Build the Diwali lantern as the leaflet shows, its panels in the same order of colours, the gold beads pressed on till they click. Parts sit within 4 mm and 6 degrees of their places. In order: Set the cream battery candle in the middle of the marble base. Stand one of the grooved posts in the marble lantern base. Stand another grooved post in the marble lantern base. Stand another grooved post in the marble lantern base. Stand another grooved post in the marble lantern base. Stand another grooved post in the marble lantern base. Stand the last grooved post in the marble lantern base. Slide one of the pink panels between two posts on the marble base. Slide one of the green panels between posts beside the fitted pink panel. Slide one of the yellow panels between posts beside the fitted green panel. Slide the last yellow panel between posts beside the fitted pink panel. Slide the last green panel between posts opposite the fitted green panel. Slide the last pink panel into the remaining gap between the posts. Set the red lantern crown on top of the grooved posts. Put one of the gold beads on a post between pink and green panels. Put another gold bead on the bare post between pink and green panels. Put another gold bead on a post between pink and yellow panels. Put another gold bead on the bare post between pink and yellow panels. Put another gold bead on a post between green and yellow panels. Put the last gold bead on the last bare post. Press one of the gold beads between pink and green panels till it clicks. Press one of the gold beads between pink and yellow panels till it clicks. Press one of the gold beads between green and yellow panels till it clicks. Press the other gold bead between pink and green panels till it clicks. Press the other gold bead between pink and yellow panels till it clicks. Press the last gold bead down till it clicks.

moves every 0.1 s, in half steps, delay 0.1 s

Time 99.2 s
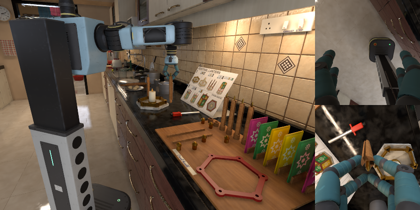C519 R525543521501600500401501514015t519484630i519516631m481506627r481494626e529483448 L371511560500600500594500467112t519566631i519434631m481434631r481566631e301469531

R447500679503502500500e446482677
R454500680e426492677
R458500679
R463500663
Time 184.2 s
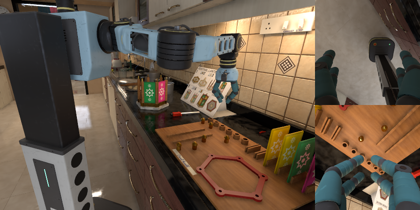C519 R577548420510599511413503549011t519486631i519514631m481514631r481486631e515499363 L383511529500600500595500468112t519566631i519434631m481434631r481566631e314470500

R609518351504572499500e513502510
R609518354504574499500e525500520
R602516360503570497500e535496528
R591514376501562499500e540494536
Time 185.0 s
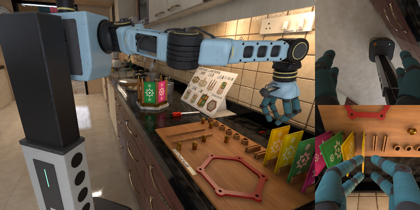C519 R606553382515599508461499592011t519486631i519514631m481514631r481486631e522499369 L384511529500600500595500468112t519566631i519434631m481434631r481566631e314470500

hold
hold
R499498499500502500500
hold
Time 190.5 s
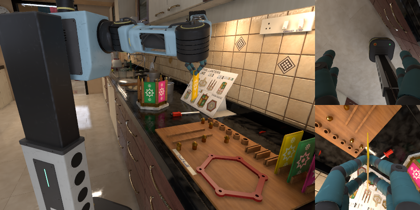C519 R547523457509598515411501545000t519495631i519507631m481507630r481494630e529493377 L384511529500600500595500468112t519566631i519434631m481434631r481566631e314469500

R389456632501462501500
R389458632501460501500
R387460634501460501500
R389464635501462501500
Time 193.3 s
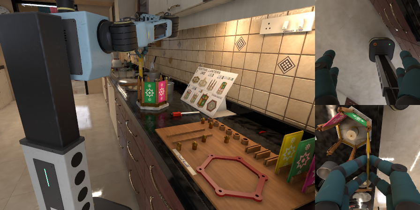C519 R475511542493598517407500464000t519495631i519507631m481507630r481494630e517474468 L383511529500600500595500468112t519566631i519434631m481434631r481566631e314470500

R500534497
R500534497
R501534496
R501524496
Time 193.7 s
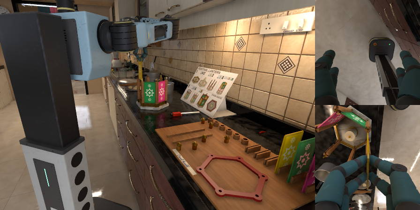C519 R474517543493598517407500464000t519495631i519507631m481507630r481494630e518477468 L383511529500600500595500468112t519566631i519434631m481434631r481566631e314470500

hold
hold
hold
hold
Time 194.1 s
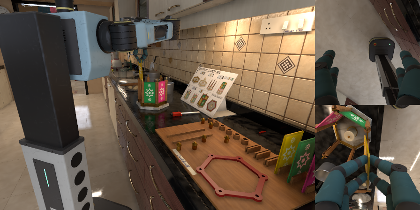C519 R474518542493598519407500464000t519495631i519508631m481507630r481494630e518478468 L383511528500600500595500468112t519566631i519434631m481434631r481566631e314470500

Ri500469479r500525484
R501508499
R501494499
R503474500
R503458500
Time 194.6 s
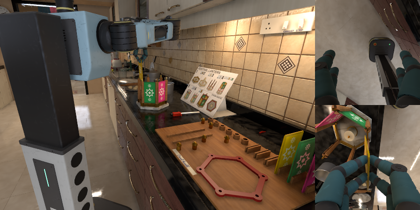C519 R474518542493598519407500464000t519495631i519507631m481507630r481494629e518478468 L383511529500600500595500468112t519566631i519434631m481434631r481566631e314470500

R506446500
R518450502
R530462505
R531478506
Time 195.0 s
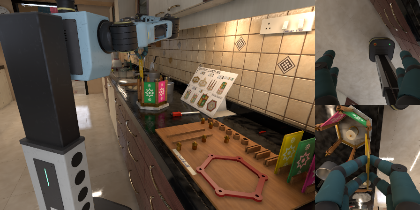C519 R475512543493598518407500464000t519495631i519507631m481507630r481494630e517475468 L383511529500600500595500468112t519566631i519434631m481434631r481566631e314470500

hold
hold
hold
hold
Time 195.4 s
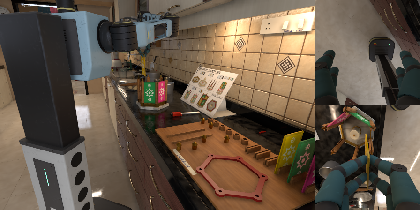C519 R479509544493598517407500464000t519495631i519507631m481507630r481494630e517474468 L383511529500600500595500468112t519566631i519434631m481434631r481566631e314470500

hold
hold
hold
R504500496
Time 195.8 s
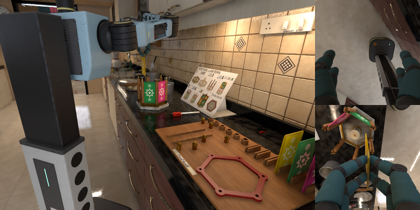C519 R479509544493598517407500464000t519495631i519507631m481507630r481494630e517474468 L383511529500600500595500468112t519566631i519434631m481434631r481566631e314470500

hold
hold
hold
hold
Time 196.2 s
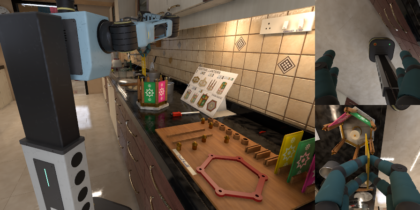C519 R480509544493598517407500464000t519495631i519507631m481507630r481494630e517474468 L383511529500600500595500468112t519566631i519434631m481434631r481566631e314470500

R490502490500498503500
R480504485497496506500
R473508484496496507500
R473512484496496507500
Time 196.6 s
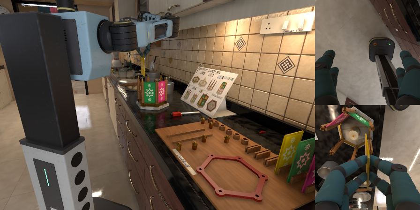C519 R478510543492598517407498463000t519495631i519507631m481507630r481494630e518474468 L383511529500600500595500468112t519566631i519434631m481434631r481566631e314470500

R480520488
R489528491499498504500
R497534494
R501538496t500518490i500469478m500471481r500525485
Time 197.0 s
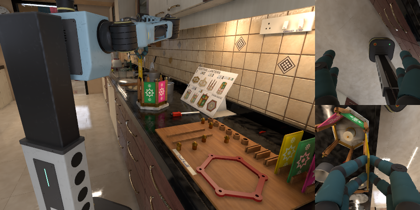C519 R475513542489598515408495461000t519495631i519507631m481507630r481494630e518476468 L383511529500600500595500468112t519566631i519434631m481434631r481566631e314470500

R501538496e504510499
R501536496
R500526497
hold
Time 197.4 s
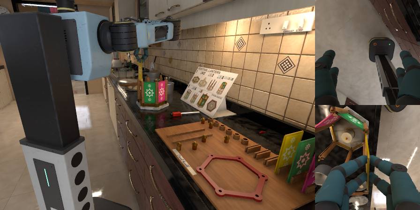C519 R475519541488598515408495461000t519495631i519507631m481507630r481494630e519478468 L383511529500600500595500468112t519566631i519434631m481434631r481566631e314470500

hold
hold
hold
R501528496
R501560496
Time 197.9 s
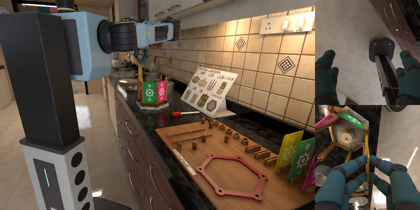C519 R475520542488598515408495461000t519495631i519507631m481507630r481494630e519478467 L383511529500600500595500468112t519566631i519434631m481434631r481566631e314470500

R500588497
R501602499
R501610499
R503612497
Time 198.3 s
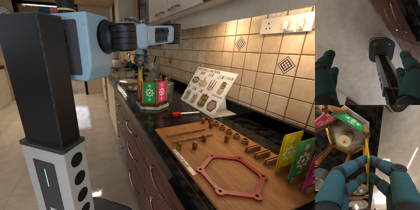C519 R475531542488598515408495461000t519495631i519507631m481507630r481494630e520483467 L383511529500600500595500468112t519566631i519434631m481434631r481566631e314470500

R501604496
R501592496
R500574497
R500556497
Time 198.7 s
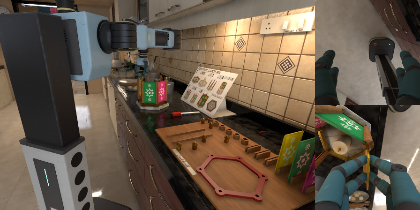C519 R475546542488598514408495461000t519495631i519507631m481507630r481494630e520490467 L383511529500600500595500468112t519566631i519434631m481434631r481566631e314470500

R500536497
hold
hold
hold
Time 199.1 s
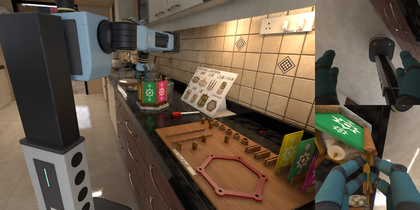C519 R475554542488598515408495461000t519495631i519507630m481507630r481494630e520493467 L383511529500600500595500468112t519566631i519434631m481434631r481566631e314470500

hold
hold
Rt500510496i500483491m500484492r500513494
Rt500499500i500500501m500501500r500501500
Rt500498500i500502500m500502500r500498500
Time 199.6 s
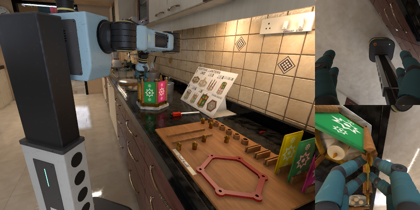C519 R475554542488598515408495461000t519494631i519508631m481507631r481493630e520493468 L383511529500600500595500468112t519566631i519434631m481434631r481566631e314470500

Rt500496500i500504500m500504500r500496500
Rt500493500i500505499m500505500r500494500
Rt500493500i500505499m500505500r500493500
Rt500496500i500502500m500503500r500496501
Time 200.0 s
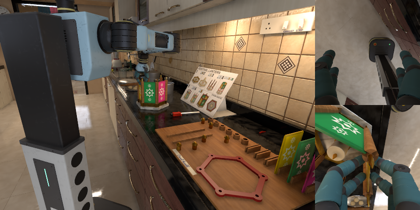C519 R475555542488598515408495461008t519488631i519512631m481512631r481489630e520493467 L383511529500600500595500468112t519566631i519434631m481434631r481566631e314470500

hold
R500484497
R500464497
R503430494
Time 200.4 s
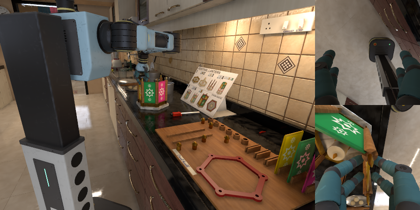C519 R475554542488598515408495461012t519486631i519514631m481514631r481486631e520493467 L383511529500600500595500468112t519566631i519434631m481434631r481566631e314470500

R504396490
R525390468500494500500
R554414435500484497500
R584450400499474496500
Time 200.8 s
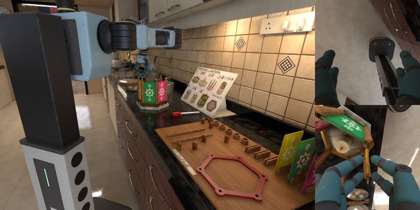C519 R477540540488598515408495460011t519486631i519514631m481514631r481486631e522488466 L383511529500600500595500468112t519566631i519434631m481434631r481566631e314470500

R606482376499466496500
R616502366497462494500e582502366
R619512361497460494500e571506357
R617516359497460494500e557504351
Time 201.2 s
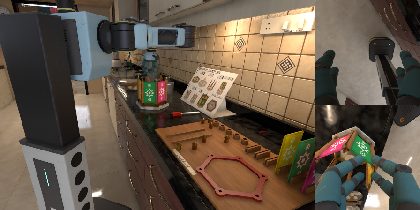C519 R492536522488598514416498445011t519486631i519514631m481514631r481486631e534486450 L383511529500600500595500468112t519566631i519434631m481434631r481566631e314470500

R614518359497460494500
R614518359497460494500
R616518361496460493500
R617520359496460493500
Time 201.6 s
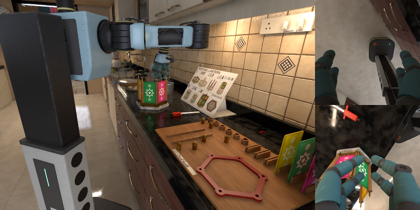C519 R510539501489599511429500429011t519486631i519514631m481514631r481486631e542487426 L383511529500600500595500468112t519566631i519434631m481434631r481566631e314470500

R617520359496458493500
R617518359497458494500
R617518359497460494500
R614518359497460494500
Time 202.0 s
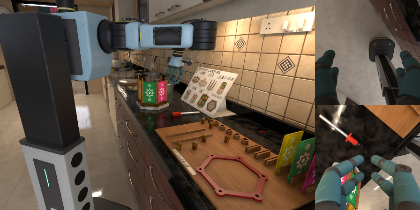C519 R528542480490599508446501416011t519486631i519514631m481514631r481486631e541488402 L383511529500600500595500468112t519566631i519434631m481434631r481566631e314470500

R614518359496460493500e453504387 Le501500501
R614518359496460493500e451506400
R617516359499460493500e449506413
R617518359499460493500e450502426
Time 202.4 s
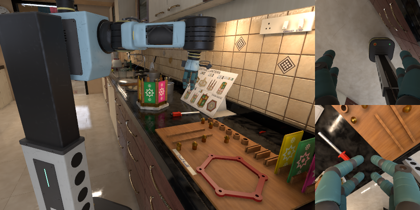C519 R544544462491599506462502407011t519486631i519514631m481514631r481486631e534489384 L383511529500600500595500468112t519566631i519434631m481434631r481566631e314470500

R617518359499460493500e456498437
R616518358497460491500e463498450
R616516358497460491500e470498460
R616516358497460491500e476500473
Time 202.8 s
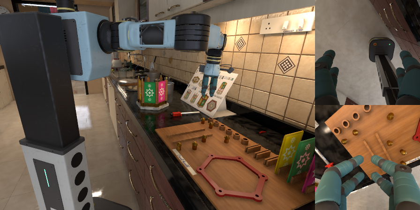C519 R564547439494600504485503401011t519486631i519514631m481514631r481486631e527489373 L383511529500600500595500468112t519566631i519434631m481434631r481566631e314470500

R616518358497460494500e486500483
R616518358497458494500e496500493
R616518358499458493500e506500503
R616516358497460491500e512502513
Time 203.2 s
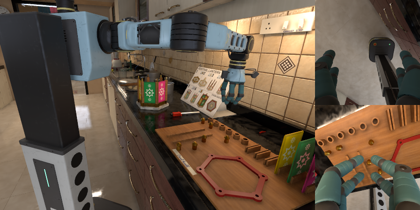C519 R582550418495600502507503400011t519486631i519514631m481514631r481486631e524489370 L384511529500600500595500468112t519566631i519434631m481434631r481566631e314470500

R616516358497460491500e524506527
R609514365497462491500e532508539 Le499504501
R597512382497466491500
R572510408497474491500
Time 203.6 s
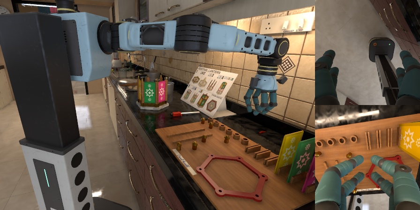C519 R600552397498600502527502404011t519486631i519514631m481514631r481486631e527490374 L384511529500600500595500468112t519566631i519434631m481434631r481566631e314470500

R544506441497484494500
hold
hold
R502498493
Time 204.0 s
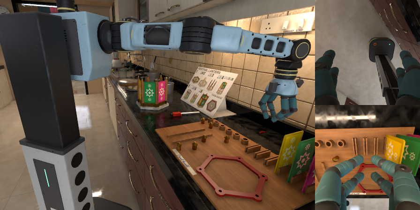C519 R607554388500600501535501406011t519486631i519514631m481514631r481486631e531490379 L384511529500600500595500468112t519566631i519434631m481434631r481566631e314470500

hold
hold
hold
B497497500
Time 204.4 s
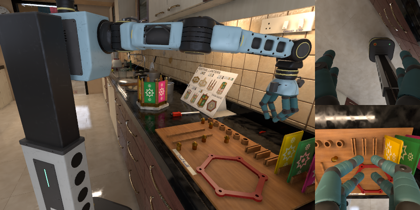C519 R607554388500600501536501407011t519486631i519514631m481514631r481486631e531490380 L384511529500600500595500468112t519566631i519434631m481434631r481566631e314470500

B487489500
B475480501
B468473502
B469473501
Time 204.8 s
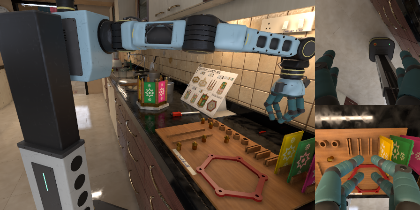C519 R610553382501600500536500407011t519486631i519514631m481514631r481486631e534490373 L386511522501600499595499468112t519566631i519434631m481434631r481566631e316470494

B476480501
B488491500
hold
hold
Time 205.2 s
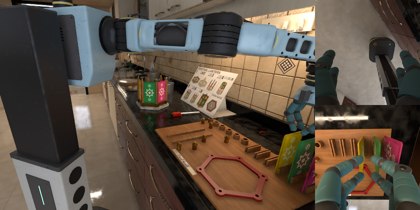C519 R616555368500600501536501407011t519486631i519514631m481514631r481486631e539490361 L391510508500600501595500468112t519566631i519434631m481434631r481566631e320470481

hold
hold
hold
hold
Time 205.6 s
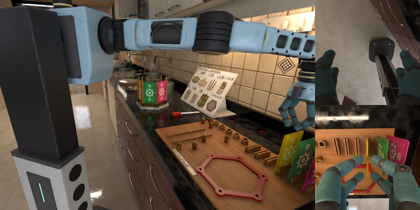C519 R614553371500600500536500407011t519486631i519514631m481514631r481486631e538490362 L390511511500600500595500468112t519566631i519434631m481434631r481566631e320470482

hold
hold
hold
hold
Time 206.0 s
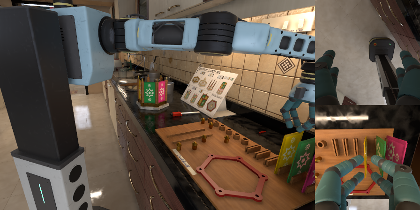C519 R614554371500600500536500407011t519486631i519514631m481514631r481486631e538490362 L390511511500600500595500468112t519566631i519434631m481434631r481566631e320470482

hold
hold
hold
R496518504
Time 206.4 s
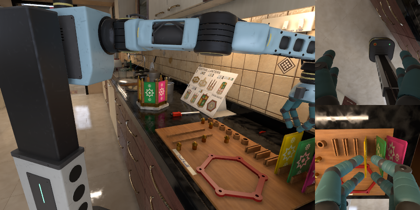C519 R614554370500600501536500407011t519486631i519514631m481514631r481486631e539490362 L390511510500600500595500468112t519566631i519434631m481434631r481566631e320470482

R493536507
R494546506
R497544503
R497530500
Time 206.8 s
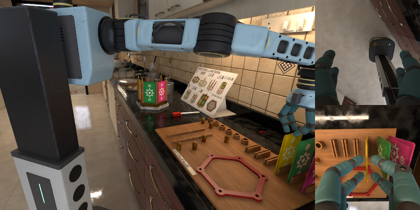C519 R614559372500600500536500407011t519486631i519514631m481514631r481486631e539491363 L390511511500600500595500468112t519566631i519434631m481434631r481566631e320470482

hold
hold
Rt500505500i500496500m500496500r500505500
hold
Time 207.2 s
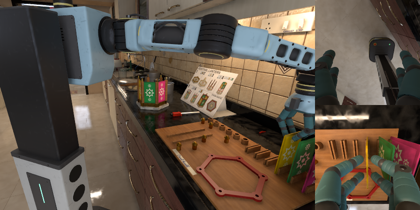C519 R614562372500600501536500407011t519486631i519514631m481514631r481486631e539492363 L390511511500600500595500468112t519566631i519434631m481434631r481566631e320470482

Rt500505500i500496500m500496500r500506500
Rt500505500i500496500m500495500r500506500
Rt500505500i500496500r500506500
Rt500501500i500498500m500498500
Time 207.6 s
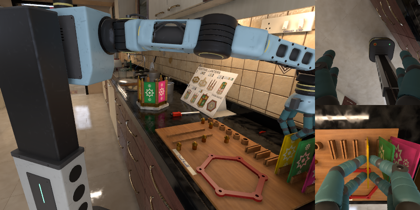C519 R614562372500600501536500407001t519492631i519509631m481509631r481492632e539492363 L390511511500600500595500468112t519566631i519434631m481434631r481566631e320470482

Rt500507496i500489494m500489494r500511494
Rt500514492i500477487m500477487r500522486
Rt500519488i500470480m500470480r500529479
Ri500472481m500471481
Rt500518490r500528481
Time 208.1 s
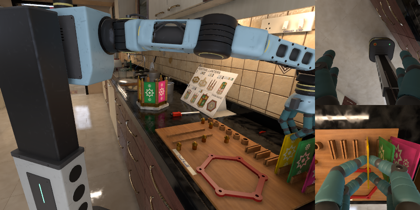C519 R614562372500600501536500407000t519494630i519507630m481508630r481495631e539492363 L390511511500600500595500468112t519566631i519434631m481434631r481566631e320470482

Rt500517490i500472482
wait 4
R494498500
hold
R494496500
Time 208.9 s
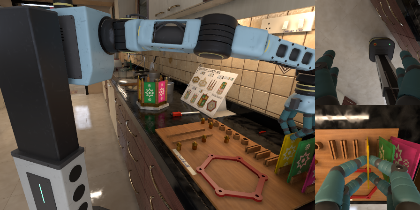C519 R614562372500600500536500407000t519494630i519507630m481508630r481495631e539492363 L390511511500600500595500468112t519566631i519434631m481434631r481566631e320470482

hold
hold
R497498500500498500500
hold
R497496500
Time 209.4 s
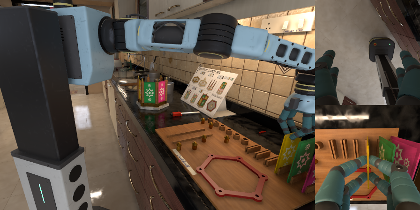C519 R614562372500600500536500407000t519494630i519507630m481508630r481495631e539492363 L390511511500600500595500468112t519566631i519434631m481434631r481566631e320470482

R496480499500500500500
R496460499
R491432505500502500500
R484410518500506500500
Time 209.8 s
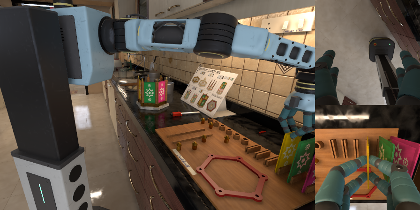C519 R614560372500600500536500407000t519494630i519507630m481508630r481495631e539491362 L390511511500600500595500468112t519566631i519434631m481434631r481566631e320470482

R464410554500516500500e481486469
R440424594500528500500
R421438623500538500500
R411448638500544500500
